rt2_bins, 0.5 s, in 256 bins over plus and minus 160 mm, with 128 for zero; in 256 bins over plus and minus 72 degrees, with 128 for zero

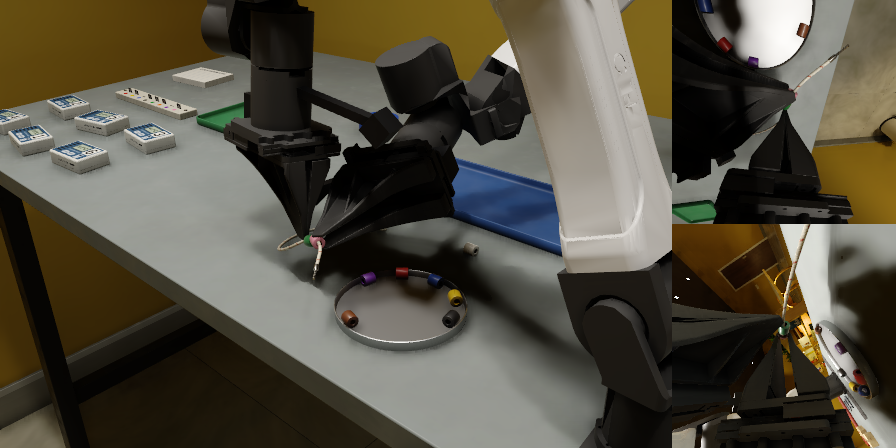R 365 287 63, -25 94 -21, -23 -27 -94, 11. L 394 288 62, 1 13 -99, 24 96 13, 0. Camera -32 698 358, 61 -65 -45, -75 -66 -5

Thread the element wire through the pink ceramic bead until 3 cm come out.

0 128 128 128 128 128 128 178 128 128 128 128 128 128 255
